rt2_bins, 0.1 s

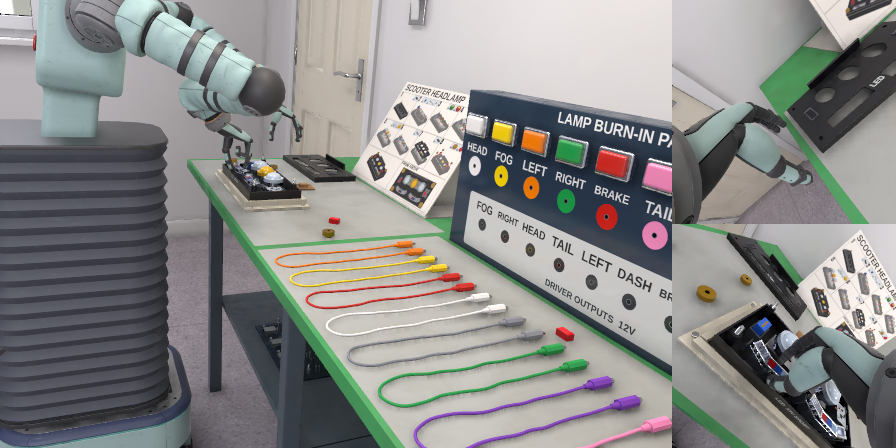R 356 -44 50, 1 0 -100, 100 5 1, 11, tips 13 23 104, 14 55 105, 5 38 53. L 573 265 63, -3 -15 -99, -100 6 2, 71, tips 13 2 105, 18 -81 106, 4 -82 105. Base. Camera 22 -1431 381, 38 87 -31, 92 -38 7

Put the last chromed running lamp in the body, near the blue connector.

0 128 128 129 128 128 128 214 128 128 128 128 128 128 128 128 128 128 128 128 128 128 128 26 128 128 128 128 128 128 128 128 128 128 128 128
